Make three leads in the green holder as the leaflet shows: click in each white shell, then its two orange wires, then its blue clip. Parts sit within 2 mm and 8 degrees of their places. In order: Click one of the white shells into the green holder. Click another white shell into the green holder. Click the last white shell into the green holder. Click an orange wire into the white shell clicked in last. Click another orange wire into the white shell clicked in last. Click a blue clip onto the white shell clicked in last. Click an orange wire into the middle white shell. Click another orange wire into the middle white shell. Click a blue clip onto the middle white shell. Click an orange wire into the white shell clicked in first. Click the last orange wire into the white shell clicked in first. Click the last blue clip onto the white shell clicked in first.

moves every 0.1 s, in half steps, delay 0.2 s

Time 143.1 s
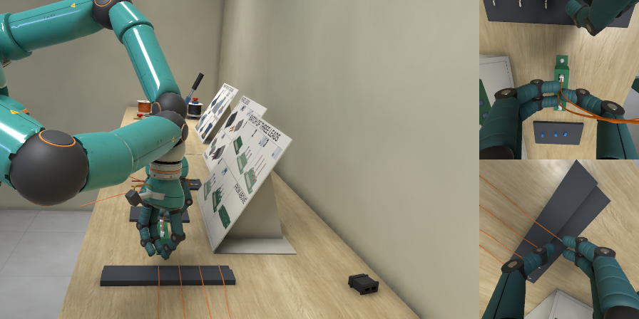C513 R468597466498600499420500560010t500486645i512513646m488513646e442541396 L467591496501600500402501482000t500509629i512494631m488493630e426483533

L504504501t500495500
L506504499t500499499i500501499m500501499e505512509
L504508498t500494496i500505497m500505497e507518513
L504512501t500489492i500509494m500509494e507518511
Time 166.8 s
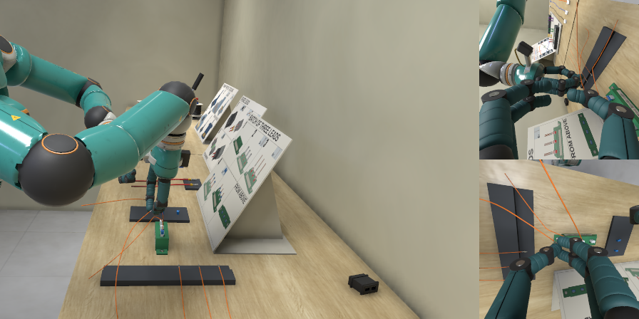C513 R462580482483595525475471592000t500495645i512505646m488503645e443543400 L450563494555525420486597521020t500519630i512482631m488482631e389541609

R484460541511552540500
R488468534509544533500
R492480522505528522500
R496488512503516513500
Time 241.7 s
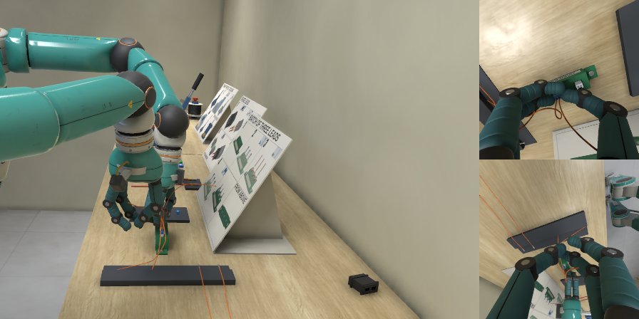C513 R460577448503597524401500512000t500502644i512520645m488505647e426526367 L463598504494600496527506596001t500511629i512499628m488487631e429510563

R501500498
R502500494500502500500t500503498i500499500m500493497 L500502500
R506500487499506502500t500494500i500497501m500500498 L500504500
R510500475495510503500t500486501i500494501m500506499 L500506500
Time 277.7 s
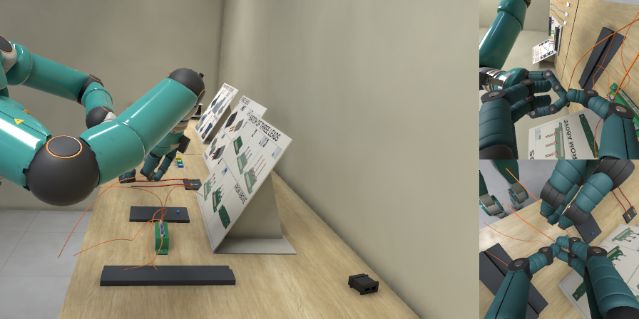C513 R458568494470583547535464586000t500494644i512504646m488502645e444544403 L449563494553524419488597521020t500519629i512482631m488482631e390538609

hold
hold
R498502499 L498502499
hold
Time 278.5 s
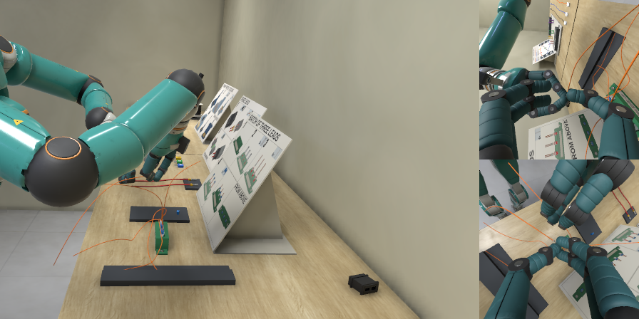C513 R457568494470583547535464586000t500494644i512504646m488502645e444544402 L449563494553524419488597521020t500519629i512482631m488482631e390539609

hold
hold
hold
hold
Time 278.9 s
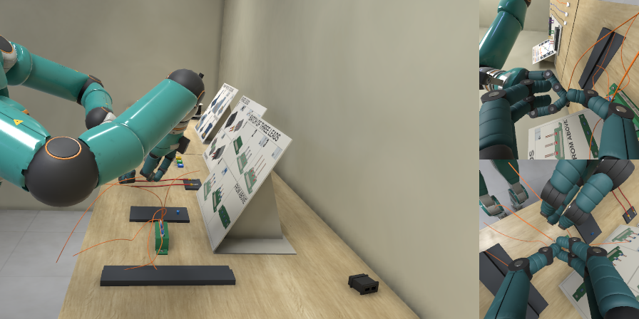C513 R458568494470583547535464587000t500494644i512504646m488502645e444544402 L449563494553524419488597521020t500519629i512482631m488482631e390539609

hold
hold
Ri500494497
hold
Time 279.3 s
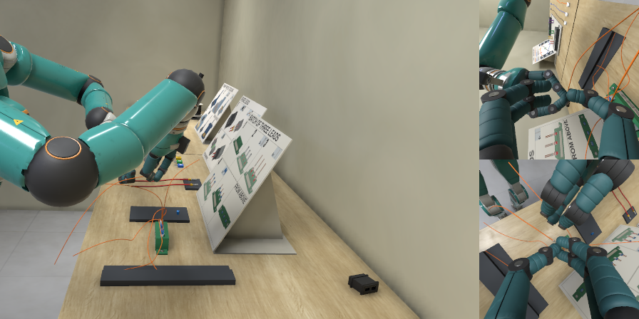C513 R458568494470583547535464587000t500494644i512504646m488502645e444544402 L449563494553524419488597521020t500519629i512482631m488482631e390539609

hold
hold
hold
hold
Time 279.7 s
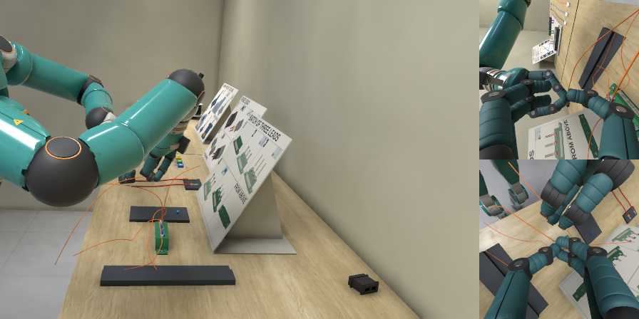C513 R458568494470583547535464587000t500494644i512504646m488502645e444544402 L449563494553524419488597521020t500519629i512482631m488482631e390539609

L501506498502500494500t500496500i500504500m500504500
L501512496506500489500t500499499i500501499m500501499
L502518494510500485500t500497499i500503499m500503499
L505520494509498482500t500501500i500501500m500501500
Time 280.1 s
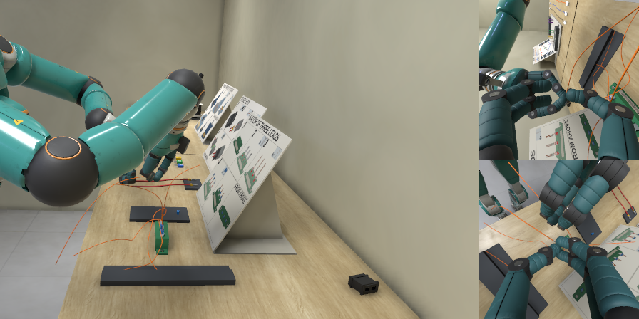C513 R458568494470583547535464587000t500494644i512504646m488502645e444544402 L449564494554524419489597522019t500518629i512482631m488482631e390539609

L508516491507498488500t500499500i500502500m500502500
L507508488504500495500t500498501i500502501m500502501
L507504488t500499500i500501500m500501500
L508504491t500497499i500502499m500502499
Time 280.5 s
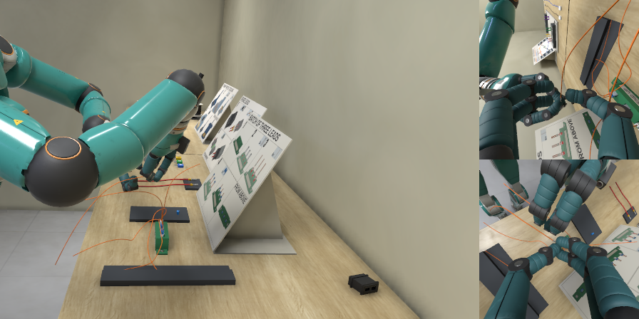C513 R457568494470583547535464587000t500494644i512504646m488502645e444544402 L450567492557523421499596528015t500517629i512485630m488485630e390544607

Lt500499500i500501500m500501500
Lt500498499i500502499m500502499
Lt500500501i500500501m500501500
Lm500500501
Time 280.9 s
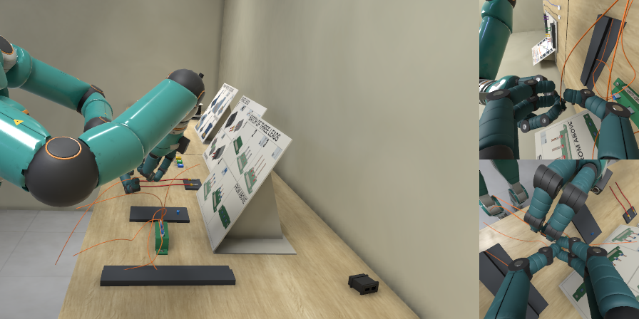C513 R458568494470583547535464587000t500494644i512504646m488502645e444544402 L452568490557524421500596529011t500515629i512487630m488487630e392545605

Lm500499501
Lt500495500i500505500m500504500
Lm500505500
Lt500495500i500505500m500505500
Lt500496500i500505500m500505500
Lt500497500i500505500m500505500
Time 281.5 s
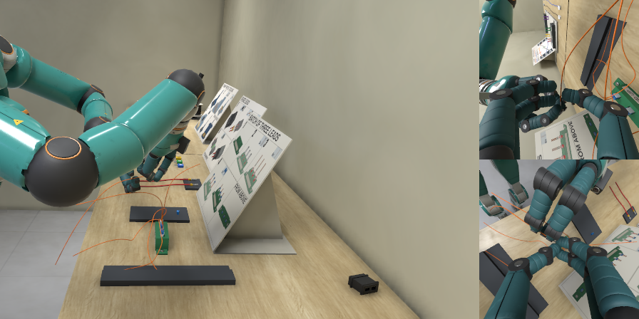C513 R458568494470583547535464587000t500494644i512504646m488502645e444544402 L452568490557524421500596529004t500511629i512490631m488490630e392545605

Lt500496500i500505500m500505500
Lt500496500i500505500m500505500
Lt500500499i500501500m500502500
Lt500498498i500503498m500502499
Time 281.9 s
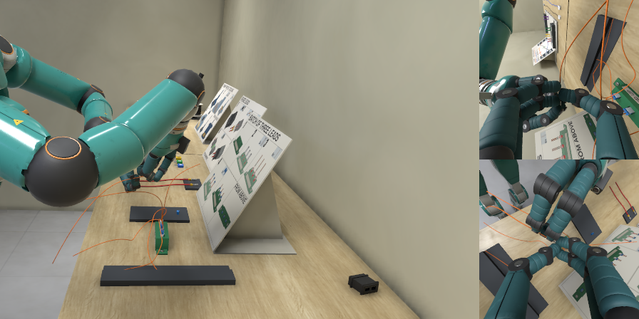C513 R458568494470583547535464587000t500494644i512503646m488502645e444544402 L452568490557524421500596529000t500508630i512495631m488495631e392545605

Lt500495496i500505496m500504497
Lt500494497i500506497m500505497
Lt500494497i500506497
hold
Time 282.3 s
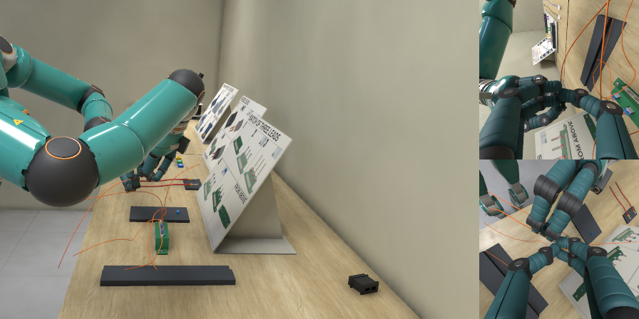C513 R458568494470583547535464587000t500494644i512503645m488502645e444544402 L452568490557524421500596529000t500507629i512496631m488496631e392545605

Rt500503499i500498500m500498500 L497498503
hold
hold
Ri500497499 Li500504497
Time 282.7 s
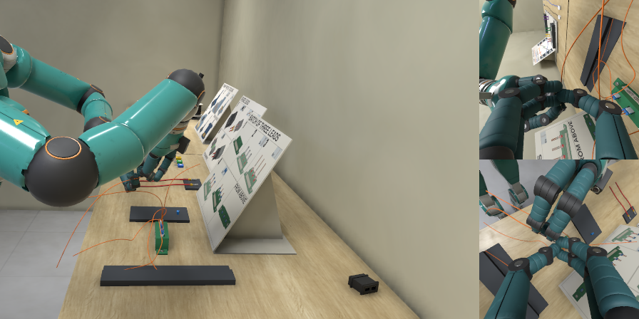C513 R458568494470583547535464586000t500494644i512503645m488502646e444544402 L452568491557524421500596529000t500505629i512496632m488497631e392545606

hold
Rt500504498
hold
Rt500501499i500500499m500501499 Lt500499500i500500499m500500499
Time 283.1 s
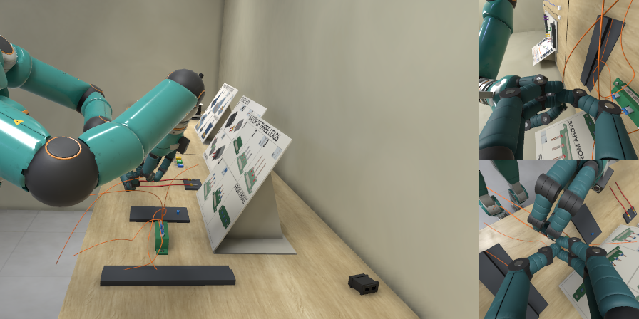C513 R458568494470583547535464587000t500494645i512504646m488503646e444544402 L452568491557523421500596528000t500505628i512498631m488497630e391545606

Rt500495500i500506500m500507500
Rt500492501i500509501m500510501 Lm500501499
Rt500492501i500510501m500509501 Lt500498498i500502498
Ri500506501 Lt500497498m500503498
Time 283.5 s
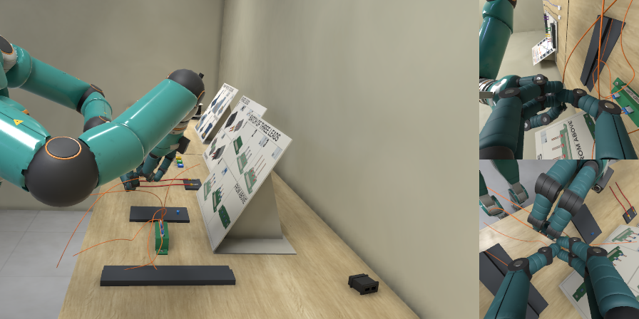C513 R458568494470583547535464587000t500494645i512504646m488503646e444544402 L452568491557524421500596529000t500505629i512497631m488497631e391545606

Ri500503500m500503500 Lt500499500i500501499m500501499
hold
hold
R503496500
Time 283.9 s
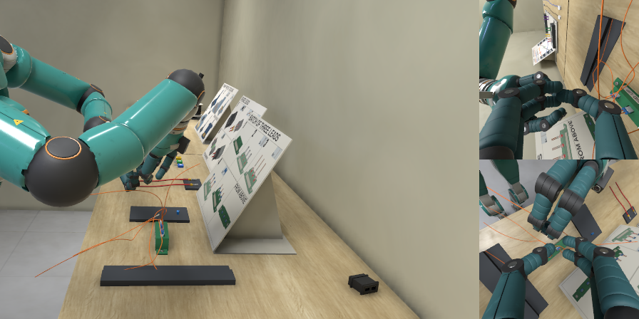C513 R458568494470583547535464587011t500485645i512513647m488513647e444544402 L452568491557524421500596529000t500505628i512497630m488497630e391545606

R507492498
R512486494500498497500
R517482485499496494500
R521484465500488484500
